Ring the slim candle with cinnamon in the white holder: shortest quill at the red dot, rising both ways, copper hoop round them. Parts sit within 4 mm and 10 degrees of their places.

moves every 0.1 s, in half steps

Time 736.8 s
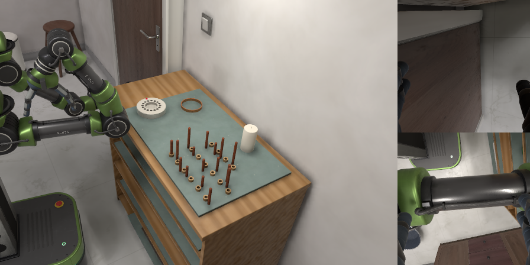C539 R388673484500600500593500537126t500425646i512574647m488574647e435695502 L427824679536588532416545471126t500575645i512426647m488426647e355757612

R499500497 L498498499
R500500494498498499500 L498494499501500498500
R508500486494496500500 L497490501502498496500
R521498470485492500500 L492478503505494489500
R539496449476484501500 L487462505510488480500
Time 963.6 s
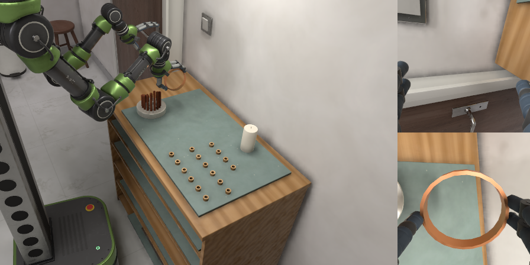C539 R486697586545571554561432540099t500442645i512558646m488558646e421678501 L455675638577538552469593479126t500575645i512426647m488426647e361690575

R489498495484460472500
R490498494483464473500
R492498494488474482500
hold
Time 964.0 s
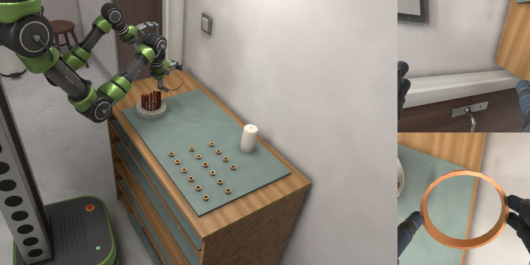C539 R484697586544570557541428556099t500442645i512558646m488558646e419679501 L455675638577538552469593479126t500575645i512426647m488426647e361690575

R497498497498494495500
hold
hold
R498498499500500500500
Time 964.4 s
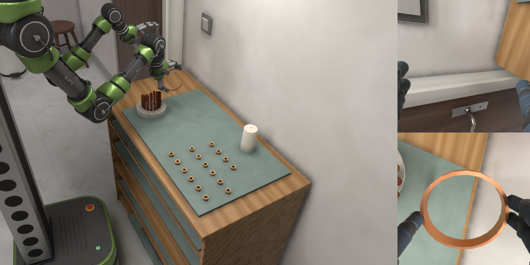C539 R484697586544569557538428558099t500442645i512558646m488558646e418679501 L455675638577538552469593479126t500575645i512426647m488426647e361690575

R498498499498498499500
R496500498494488493500
R494500498486476486500
R493500497482466480500
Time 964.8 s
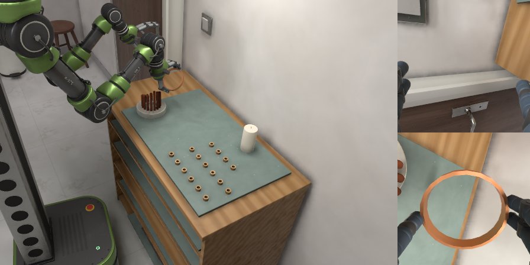C539 R484698586542570558530429563099t500442645i512558646m488558646e418679501 L455675638577538552469593479126t500575645i512426647m488426647e361690575

R491498496479462478500
R489498495474462478500
R489498495474462478500
R489496495472462480500
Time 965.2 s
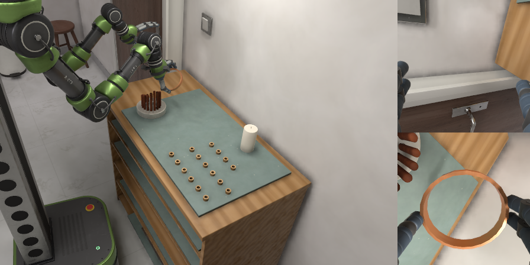C539 R482698585539573557507436577099t500442645i512558646m488558646e417679502 L455675638577538552469593479126t500575645i512426647m488426647e361690575

R490498494471462481500
R489496495470462483500
R489498495469462485500
R489498495467464486500
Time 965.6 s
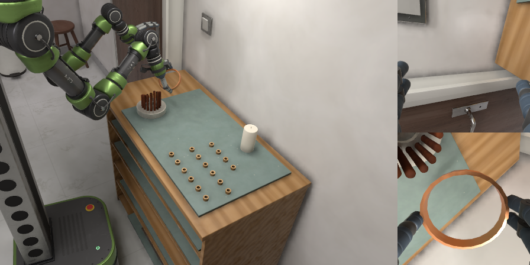C539 R481698585534578552484450585099t500442645i512558646m488558646e416679504 L455675638577538552469593479126t500575645i512426647m488426647e361690575

R487498495466464488500
R486496496465464490500
R486496496465464490500
R486496496464464492500
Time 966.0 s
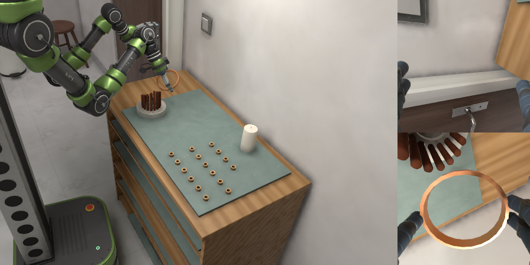C539 R479697584530585544467466588099t500442645i512558646m488558646e416677507 L455675638577538552469593479126t500575645i512426647m488426647e361690575

R484496496465464496500
R484496496464464498500
R485496494465466501500
R484498496467466501500
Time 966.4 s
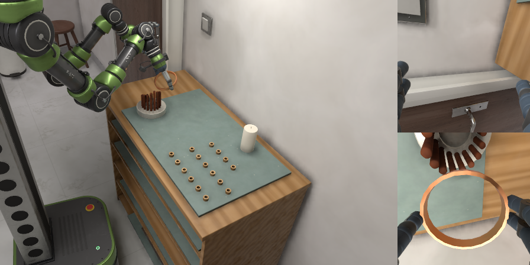C539 R476697584523593530447486583099t500442645i512558646m488558646e416675511 L455675638577538552469593479126t500575645i512426647m488426647e361690575

R484498496468468504500
R484496496469468507500
R485498494471470507500
R484496496474470511500
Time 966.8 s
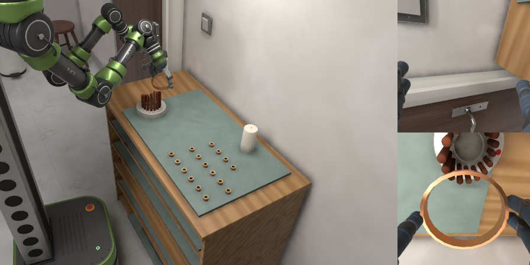C539 R474697583515597517433498574099t500442645i512558646m488558646e416673514 L455675638577538552469593479126t500575645i512426647m488426647e361690575

R484498496476470512500
R484498496477472514500
R485498494479472515500
R485496494480470516500
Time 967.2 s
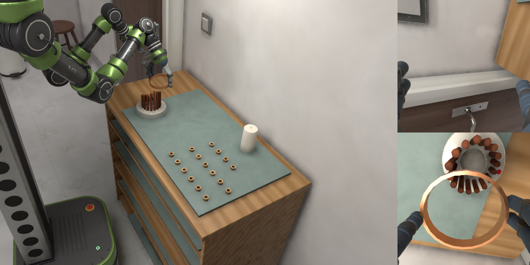C539 R472697583507599507423501564099t500442645i512558646m488558646e417670517 L455675638577538552469593479126t500575645i512426647m488426647e361690575

R483498493483468515500
R483498493489462511500
R483498493494458504500
R483498493497452501500
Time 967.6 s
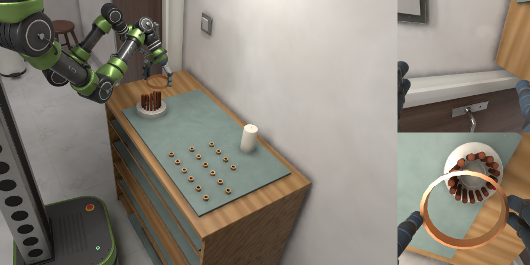C539 R469697582500600500412500548099t500442645i512558646m488558646e417670517 L455675638577538552469593479126t500575645i512426647m488426647e361690575

R482498492500450500500
R483498493500450500500
R483498493500450500500
R483498493500450500500
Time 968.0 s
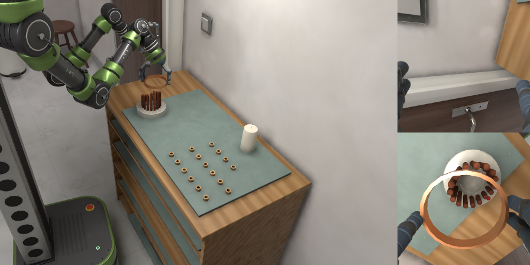C539 R466697581500600500402500518099t500442645i512558646m488558646e414674513 L455675638577538552469593479126t500575645i512426647m488426647e361690575

R483498493500450500500
R483498493503450499500
R482498492503450499500
R482500490502450501500
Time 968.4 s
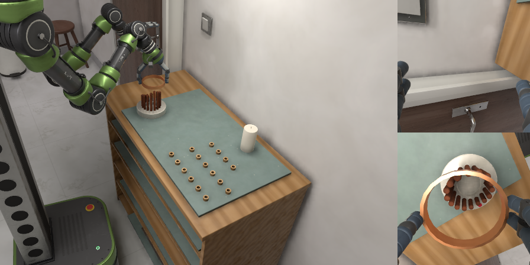C539 R464697580500600500400500490099t500442645i512558646m488558646e412677509 L455675638577538552469593479126t500575645i512426647m488426647e361690575

R484502491500450500500
R486508492500454500500
R487514495500460500500
R489512495500472500500
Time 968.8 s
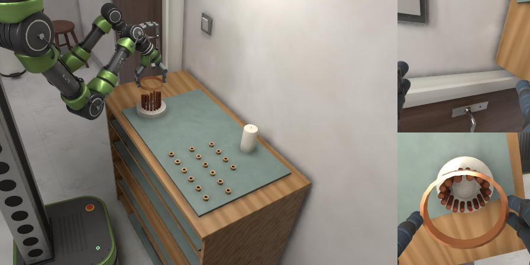C539 R462699580500600500406500466099t500442645i512558646m488558646e411680504 L455675638577538552469593479126t500575645i512426647m488426647e361690575

hold
R495502496502492501500
hold
hold
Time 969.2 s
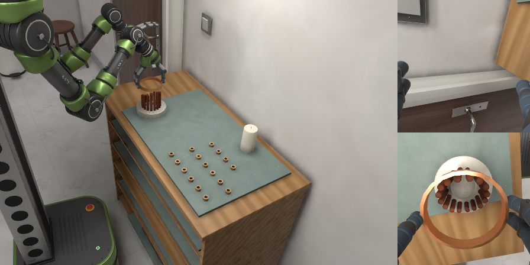C539 R461700579499600500408500461099t500442645i512558646m488558646e410681503 L455675638577538552469593479126t500575645i512426647m488426647e361690575

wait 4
R501500498
hold
hold
hold
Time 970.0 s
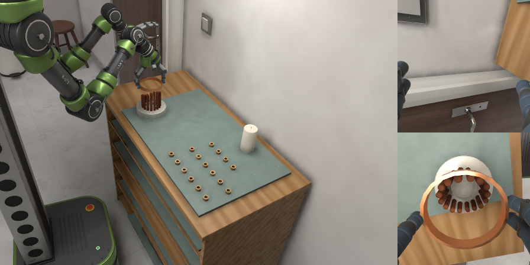C539 R461700580499600500408499461099t500442645i512558646m488558646e410681503 L455675638577538552469593479126t500575645i512426647m488426647e361690575

hold
R499500497498500499500
R499502497
R499506497
R499510497
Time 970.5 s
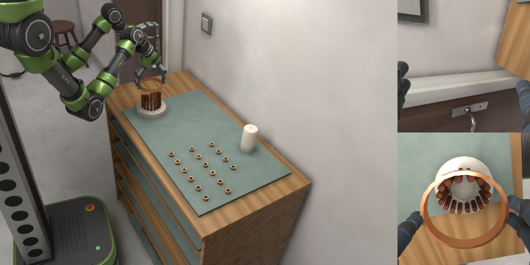C539 R461700580500600499408499461099t500442645i512558646m488558646e410681503 L455675638577538552469593479126t500575645i512426647m488426647e361690575

R499522497
R499532497
R499542497
R500546496
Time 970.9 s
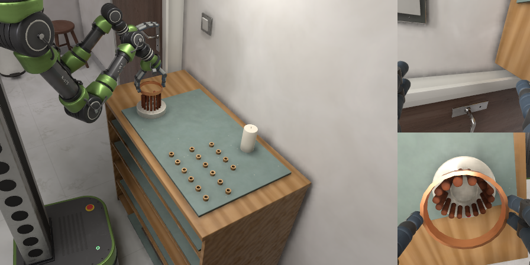C539 R461706580499600499408499461099t500442645i512558646m488558646e409681502 L455675638577538552469593479126t500575645i512426647m488426647e361690575

R500548496
R499550497
R499550497501500498500
R499550497
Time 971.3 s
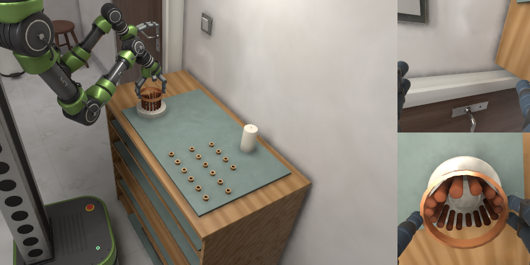C539 R462714579500600499408500461099t500442645i512558646m488558646e408682499 L455675638577538552469593479126t500575645i512426647m488426647e361690575

R497550497
R497550497
R499548497
R499544497
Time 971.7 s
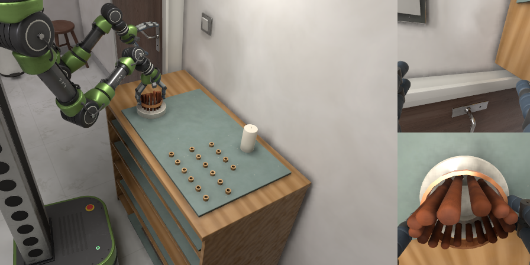C539 R461722579500600499408500461099t500442645i512558646m488558646e407683497 L455675638577538552469593479126t500575645i512426647m488426647e361690575

R499534497
R499526497
R499516497
R499512497
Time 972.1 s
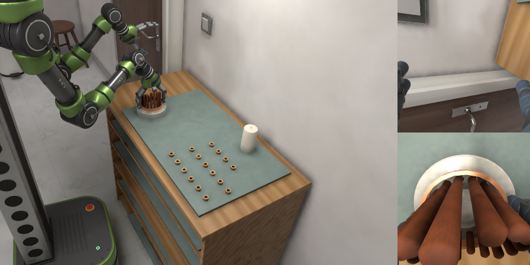C539 R461727579500600499408500461099t500442645i512558646m488558646e407684497 L455675638577538552469593479126t500575645i512426647m488426647e361690575

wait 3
Rt500506501i500495501m500495501
Rt500501500i500500501m500500501
Rt500498500i500502500m500502500
Rt500497500i500502500m500502500
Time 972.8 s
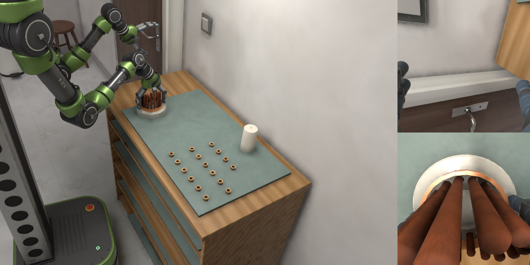C539 R461727579500600499408500461102t500441645i512560647m488560647e407684496 L455675638577538552469593479126t500575645i512426647m488426647e361690575

Rt500496500i500503500m500503500
Rt500494500i500505500m500506500
Ri500504500m500506500
Rt500497500i500502500m500503500
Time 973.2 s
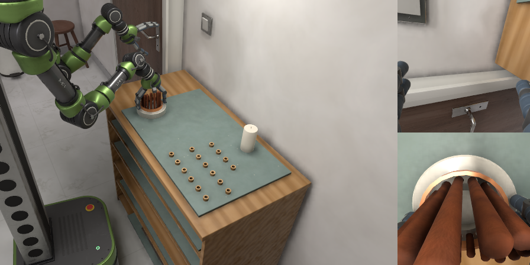C539 R461727579500600499408500461113t500435645i512564647m488565646e407684496 L455675638577538552469593479126t500575645i512426647m488426647e361690575

Rm500499500
hold
R499496497
R499488497
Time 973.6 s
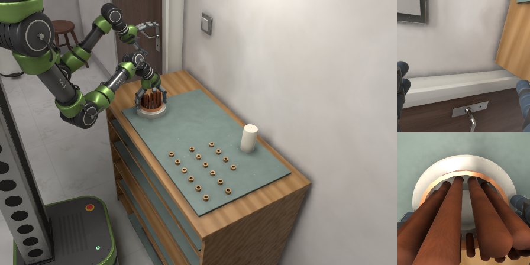C539 R461727579500600499408500461113t500434645i512564647m488565647e407684496 L455675638577538552469593479126t500575645i512426647m488426647e361690575

R499470497
R499442497
R499416497
R498394499
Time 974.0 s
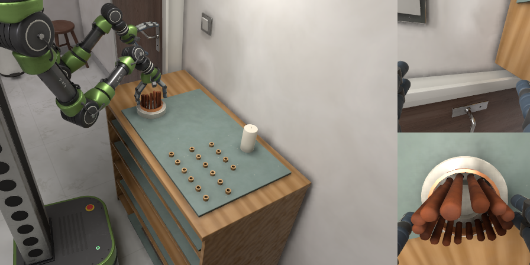C539 R461718579500600500408500461113t500434645i512564647m488565647e407683497 L455675638577538552469593479126t500575645i512426647m488426647e361690575

R507388494
R519390486500502500500
R543412470500504500500t500510500i500491500m500491500
R573438455500506500500t500513500i500488500m500488500
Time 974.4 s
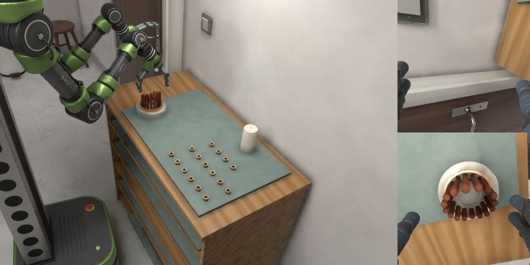C539 R464703578500600500408500462110t500436645i512563647m488563647e410681501 L455675638577538552469593479126t500575645i512426647m488426647e361690575

R600464438500508500500t500513500i500488500m500488500 L499498497
R619482428500510500500t500513500i500488500m500488500
R627492425500512500500t500504500i500497500m500497500
R628498421500512500500t500511500i500491500m500492500
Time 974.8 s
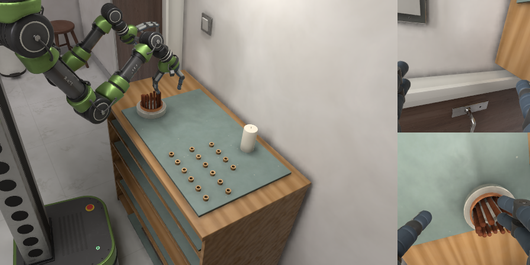C539 R484699567500600500405500467081t500451645i512549647m488549647e418680500 L455675638577538552469593479126t500575645i512426647m488426647e361690575

R628498421500512500500t500501500i500499500m500499500
R628496421501510498500t500510500i500493500m500493500
R628498421501510498500t500499500i500499500m500498500
R630498422501512498500
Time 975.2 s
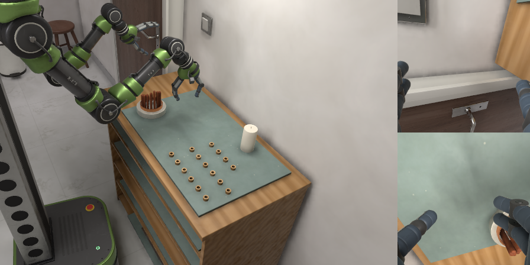C539 R505699555500600500404500473070t500457645i512544647m488544647e427677498 L455675638577538552469593479126t500575645i512426647m488426647e361690575

R630498422500512500500
R630498422501512498500
R628498421501512498500
R628498421501510498500
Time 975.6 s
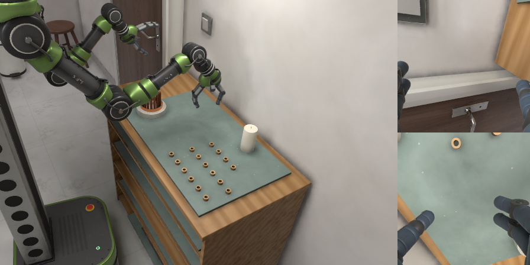C539 R526699543499600500402500480073t500455645i512545647m488544647e438672496 L455675638577538552469593479126t500575645i512426647m488426647e361690575

R628496421499510497500
R628496421499510497500
R628498421501512498500
R628498421501512498500
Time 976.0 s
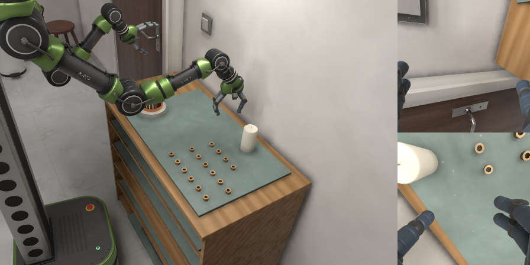C539 R547699531500600500401500485073t500455645i512545647m488544647e451663493 L455675638577538552469593479126t500575645i512426647m488426647e361690575

R622504425501512498500
R614516430501510498500
R591522443501508498500
R560518460
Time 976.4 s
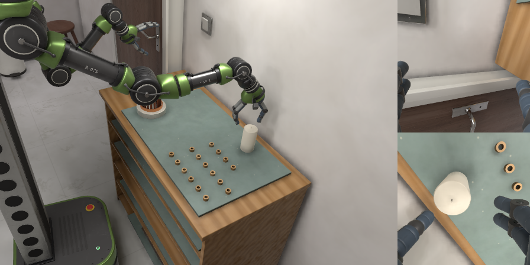C539 R565702520499600500400500491073t500455645i512545647m488544647e465649491 L455675638577538552469593479126t500575645i512426647m488426647e360690574

R533508479
R513502490
hold
hold
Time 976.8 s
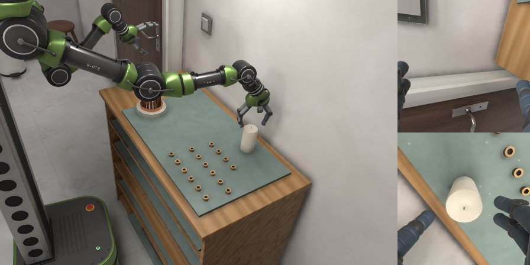C539 R568702519500600500400500491073t500455645i512545647m488544647e468645490 L455675638577538552469593479126t500575645i512426647m488426647e360690574

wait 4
R496498500
hold
R496498500
hold
hold
R496500500t500502500i500499500m500499500
R496504500t500507500i500495500m500495500
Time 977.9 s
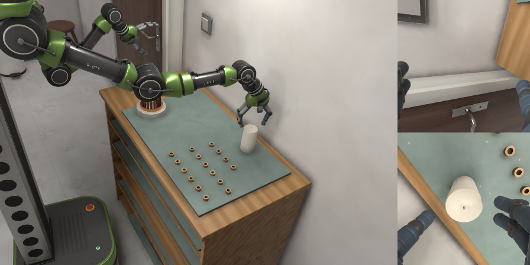C539 R568703519500600500400500491073t500455645i512545647m488544647e468645490 L455675638577538552469593479126t500575645i512426647m488426647e360690574

R497514501t500502500i500498500m500498500
R497524501t500507500i500494500m500494500
R498530504500502500500t500499500i500499500m500500501
R497532503i500501500m500501500
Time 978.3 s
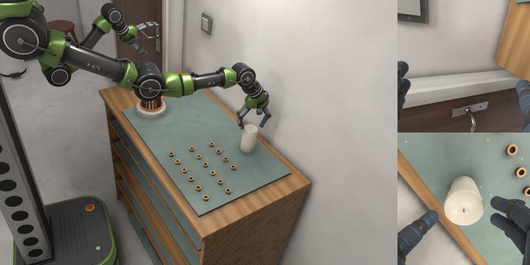C539 R568706519500600500400500491063t500460645i512540647m488540647e468644490 L455675638577538552469593479126t500575645i512426647m488426647e360690574

R497526503t500497500i500502500m500502500
R497518501
hold
hold
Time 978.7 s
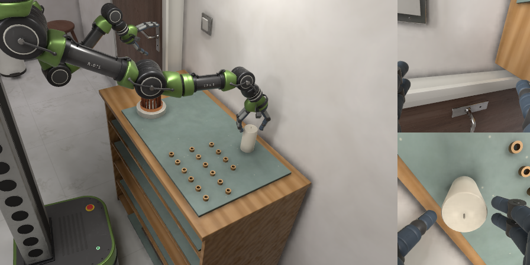C539 R568710520500600500400500492067t500458645i512542647m488542647e469643491 L455675638577538552469593479126t500575645i512426647m488426647e360690574

R496498498
Rt500504500i500496500m500496500
Rt500505500i500495500m500495500
Rt500505500i500495500m500495500
R496498498t500505500i500495500m500495500
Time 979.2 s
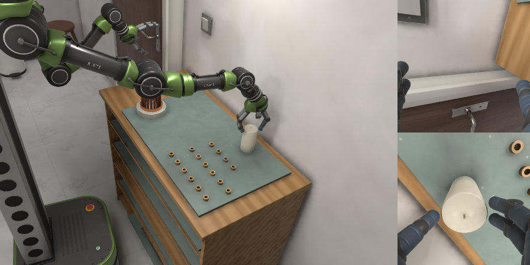C539 R568710520500600500400500492059t500462645i512538647m488538647e469643491 L455675638577538552469593479126t500575645i512426647m488426647e360690574

Rt500505500i500495500m500495500
Rt500505500i500495500m500495500
Rt500499500i500495500m500495500
Rt500503499i500497499m500497499
Rt500512497i500492498m500491498
Rt500522495i500486497m500486497
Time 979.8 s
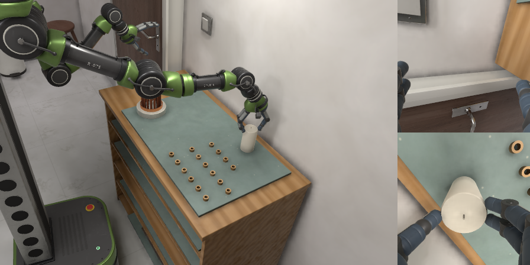C539 R568710520500600500400500492051t500465645i512533646m488533647e469643491 L455675638577538552469593479126t500575645i512426647m488426647e360690574

Rt500523494i500484497m500484497
Rt500523494i500483496m500483496
Rt500522494i500482496m500482496
hold
Rt500521494
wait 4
R496496498
hold
hold
R490490502
R480480507
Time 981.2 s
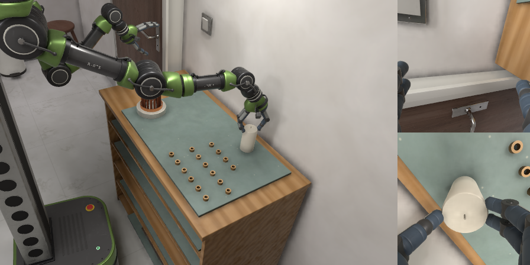C539 R568710520500600500400500492049t500467645i512533646m488533647e469643491 L455675638577538552469593479126t500575645i512426647m488426647e360690574

R459460520
R438440530
R420420540
R411410547
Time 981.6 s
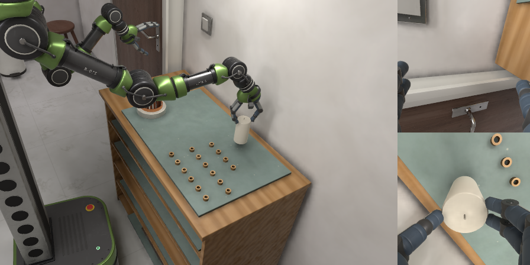C539 R559701525501600500400501492049t500467645i512533646m488533647e462653492 L455675638577538552469593479126t500575645i512426647m488426647e360690574

R407408550
R407408550
R407408550499500502500
R407408550
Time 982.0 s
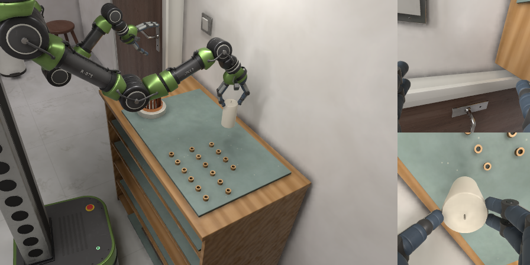C539 R545686533501600500400501492049t500467645i512533646m488533647e454660495 L455675638577538552469593479126t500575645i512426647m488426647e360690574

R405412551
R402418552
R394434556
R388450561
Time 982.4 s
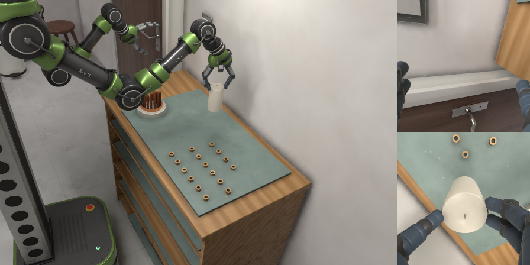C539 R529674542501600500400501492049t500467645i512533646m488533647e449662500 L455675638577538552469593479126t500575645i512426647m488426647e361690575

R384470564
R382484565
R382492565499500502500
R380498565
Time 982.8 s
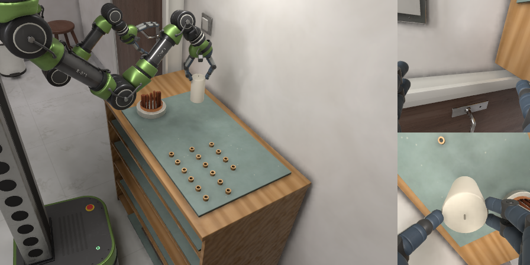C539 R511672552501600500400501492049t500467645i512533646m488533647e440666505 L455675638577538552469593479126t500575645i512426647m488426647e361690575

R380498565
R380498565
R380498565
R380498565
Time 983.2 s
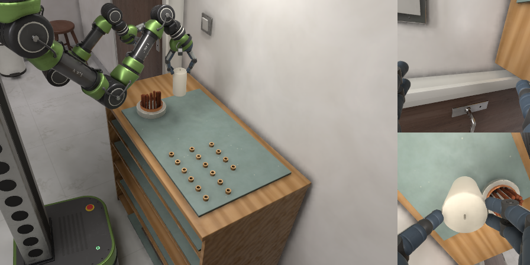C539 R494672561500600500400500492049t500467645i512533646m488533647e431669509 L455675638577538552469593479126t500575645i512426647m488426647e361690575

R380498565
R380498565
R382500564
R388504560
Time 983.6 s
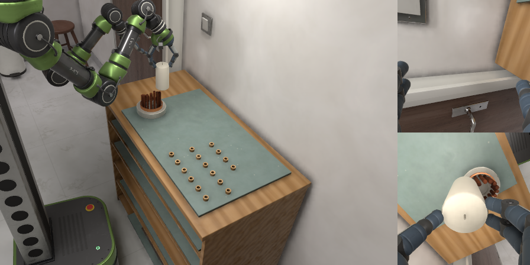C539 R473672573500600500400500492049t500467645i512533646m488533647e422671514 L455675638577538552469593479126t500575645i512426647m488426647e361690575

R406512548
R429520535
R455520520
R476516510
